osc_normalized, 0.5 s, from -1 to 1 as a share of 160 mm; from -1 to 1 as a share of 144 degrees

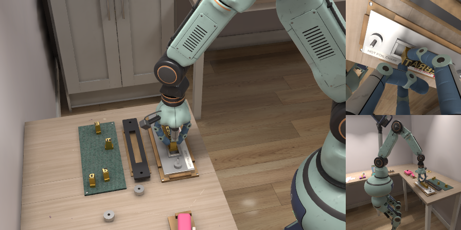R 386 -108 61, 0 0 -100, 21 -98 0, 25, tips 0 29 102, 15 8 146, -15 7 146. Base. Camera 320 775 922, 6 -76 -65, -100 -7 0

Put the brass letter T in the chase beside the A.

[0.001, -0.008, -0.022, 0.000, 0.000, 0.000, 0.86, 0.000, 0.000, 0.000, 0.000, 0.000, 0.000, 0.000, 0.000, 0.000, 0.000, 0.000, 0.000]
